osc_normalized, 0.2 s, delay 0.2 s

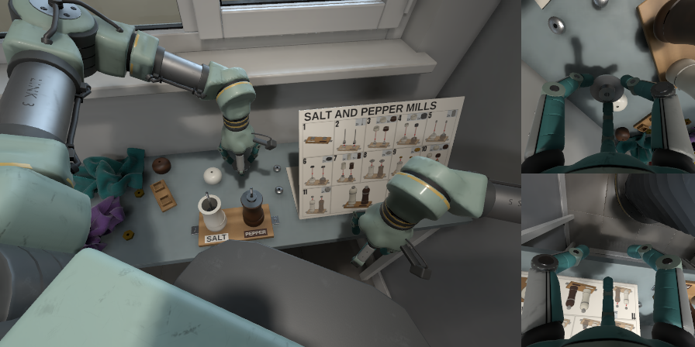R 365 -123 88, 0 0 -100, -15 99 0, 63, tips 0 -40 147, 34 20 147, -34 20 146. L 480 240 92, 0 0 -100, -89 -46 0, 46, tips 0 29 147, 27 -16 146, -27 -16 146. Base. Head 21 52. Camera 96 28 611, 57 22 -79, 37 -93 0

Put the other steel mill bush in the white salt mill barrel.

[0.000, 0.000, 0.000, 0.000, 0.000, 0.000, 0.11, 0.000, 0.000, 0.000, 0.000, 0.000, 0.000, 0.000, 0.000, 0.000, -0.211, 0.037, 0.183, 0.000, 0.000, 0.000, 0.56, 0.000, 0.000, 0.000, 0.000, 0.000, 0.000, 0.000, 0.000, 0.000, 0.000, 0.000, 0.000, 0.000, 0.000]
